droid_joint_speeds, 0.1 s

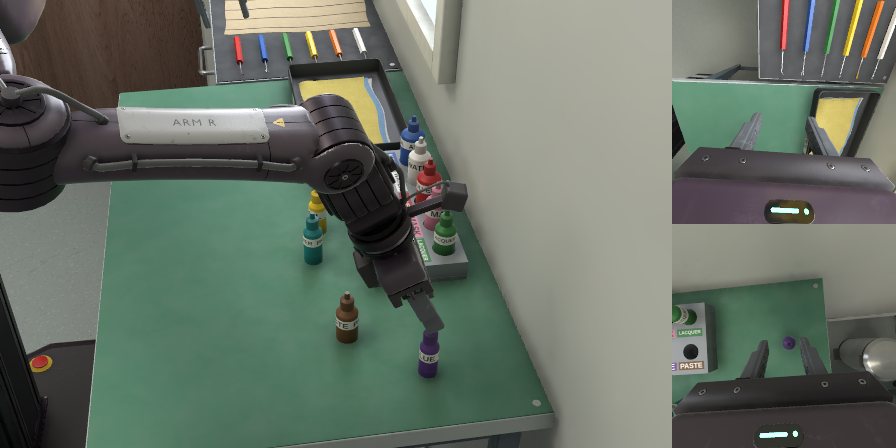R joints 51 65 -63 82 -53 -18 94, 583 -410 906, 42 1 -91, 1 -100 0, 42. L joints 98 86 -116 128 -66 -17 38, 372 331 951, 21 -1 -98, 98 0 21, 60. Torso joints 804. Base. Camera 383 -1126 1610, 10 78 -62, 99 -13 -1

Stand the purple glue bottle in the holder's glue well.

[-0.03, 0.01, -0.02, -0.02, 0.03, -0.07, -0.01, 0.62, 0.00, 0.00, 0.00, 0.00, 0.00, 0.00, 0.00, 0.45, 0.000, 0.000, 0.000, 0.00]
